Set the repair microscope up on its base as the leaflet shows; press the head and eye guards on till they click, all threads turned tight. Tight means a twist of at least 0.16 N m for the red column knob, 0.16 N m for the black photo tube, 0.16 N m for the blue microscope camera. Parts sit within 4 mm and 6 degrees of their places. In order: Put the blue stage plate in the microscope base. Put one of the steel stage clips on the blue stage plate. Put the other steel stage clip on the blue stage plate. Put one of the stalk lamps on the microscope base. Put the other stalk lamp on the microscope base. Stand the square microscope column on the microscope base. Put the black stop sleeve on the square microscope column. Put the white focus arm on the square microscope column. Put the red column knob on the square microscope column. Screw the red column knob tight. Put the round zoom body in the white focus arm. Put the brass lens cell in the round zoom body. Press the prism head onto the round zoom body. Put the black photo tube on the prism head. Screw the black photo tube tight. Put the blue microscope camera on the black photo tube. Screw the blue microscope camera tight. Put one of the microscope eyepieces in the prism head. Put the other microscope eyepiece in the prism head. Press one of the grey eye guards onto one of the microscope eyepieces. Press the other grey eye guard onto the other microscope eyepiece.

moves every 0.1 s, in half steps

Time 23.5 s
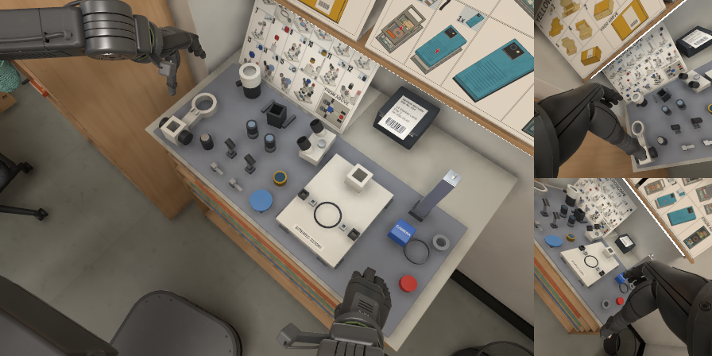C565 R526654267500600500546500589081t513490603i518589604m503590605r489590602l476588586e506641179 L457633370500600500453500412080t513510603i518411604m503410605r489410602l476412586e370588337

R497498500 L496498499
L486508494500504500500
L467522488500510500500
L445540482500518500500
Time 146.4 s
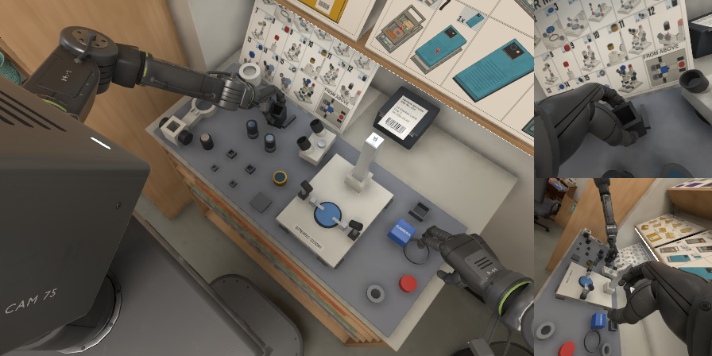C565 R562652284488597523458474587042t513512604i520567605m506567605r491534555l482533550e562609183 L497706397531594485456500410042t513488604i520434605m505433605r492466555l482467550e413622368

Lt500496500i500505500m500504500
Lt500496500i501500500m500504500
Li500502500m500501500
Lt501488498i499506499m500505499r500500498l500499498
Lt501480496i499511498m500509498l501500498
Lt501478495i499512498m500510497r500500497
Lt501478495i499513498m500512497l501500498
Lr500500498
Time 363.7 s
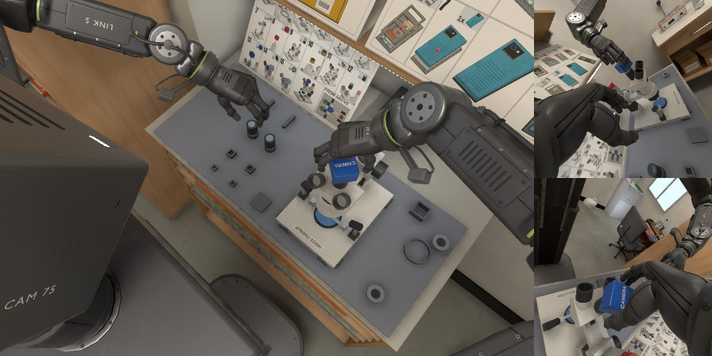C565 R528646324502600503401502515065t512500604i520578605m505578605r492533555l482533550e573586253 L484652355524597491410526534040t513487604i520434605m505435605r492466555l482467550e387585365

hold
R499500498502502499500t501502500i500498500m500498500
Rt501505500i500494500m500495500
hold
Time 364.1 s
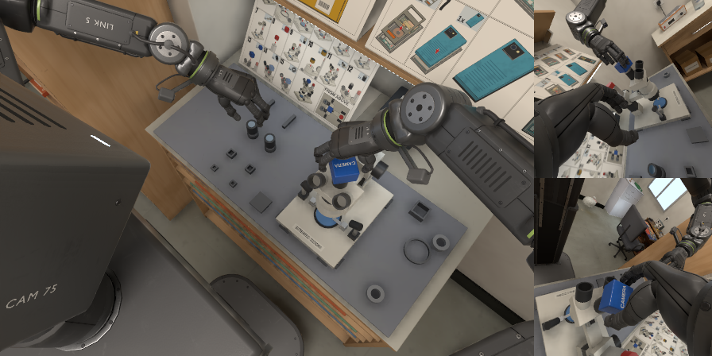C565 R528647325502600504401502516059t513503604i520574605m505575605r492533555l482533550e573586253 L485652355524597491410526534040t513488604i520434605m505435605r492466555l482467550e387585365

R500498496500502500500t500505500i500494500m500495500
Rt500505500i500495500m500495500
R501498497500502500500t500505500i500495500m500495500
R501500497500504500500t500505500i500495500m500495500
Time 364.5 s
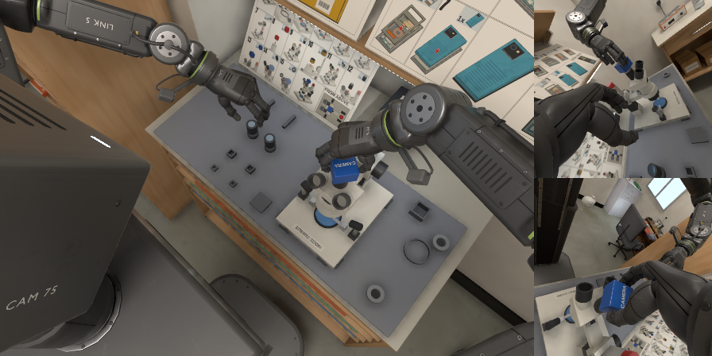C565 R528646324502600504401502516049t513508604i520569605m505570605r492533555l482533550e573586253 L485652355524597491410526534040t513487604i520434605m505435605r492466555l482467550e387585365

R501500497500512500500t500505500i500495500m500498500
R501500497501548502500t500505500i500495500m500500499
R501500497503584501500t500499500i500495500e510456454
R501498497504606502500t500503500i500498500m500497500
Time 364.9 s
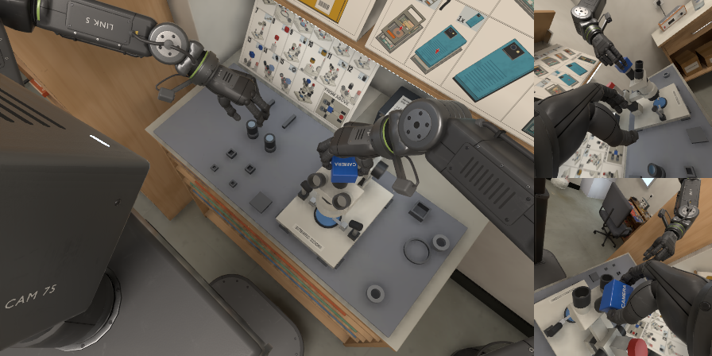C565 R529647325504600503411502546045t512510604i521565605m506571605r492533555l482533550e574583249 L485652355524597491410526534040t513487604i520434605m505435605r492466555l482467550e387585365

R501498497505608504500t501511498i499495499m499492499r500501499l500500499e484398474
R501498497505600504500t502520497i498491499m499489499r500500497l500500498
R500498496505584504500t502521496i498490498m499488498l501500498e452384518
R498498492503570505500t501521496i499488498m500488498r500500498l501500498e476446507
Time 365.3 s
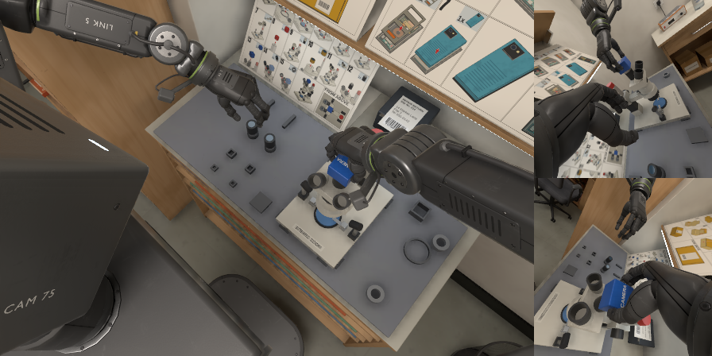C565 R529647325505600503450500586041t514513604i520565605m505569605r492534553l482533548e569564248 L484652355524597491410526534040t513487604i520434605m505435605r492466555l482467550e387585365

R496498493501564506500t500521496r500500498l501501498e512520488
R500498496502570503500r500500498l500500498e528560485
R502498496504592502500t502521496r500500498l500500498
R502496499506614501500e510560531
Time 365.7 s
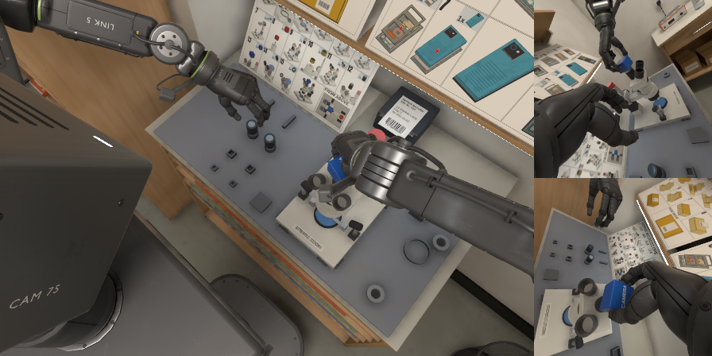C565 R528647324503600501492499600041t512513604i520564605m506569605r492534550l482533546e571569246 L485652355524597491410526534040t513487604i520434605m505435605r492466555l482467550e387585365

R500496500507628503500t503521496r500500498l500500498e489536563
R500496500507632503500e459492593
R499498498507634503500e425444614
R499498498504634502500r499501499l500501499e390412623
